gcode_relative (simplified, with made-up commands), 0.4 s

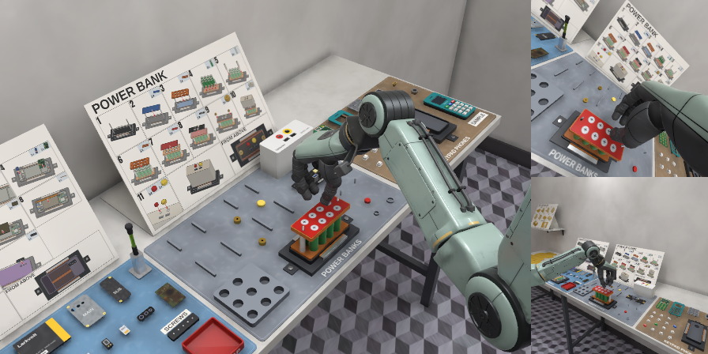R 549 -77 939, 0 -5 -100, 99 17 -1, 16, tips 20 39 149, 30 74 150, 8 74 150, -13 48 80. Base. Camera -53 497 1665, 62 -46 -64, -62 -79 -3

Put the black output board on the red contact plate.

G91 G1 X11.5 Y-10.2 Z-2.6 A0.5 B-0.2 C0.0 S15.8
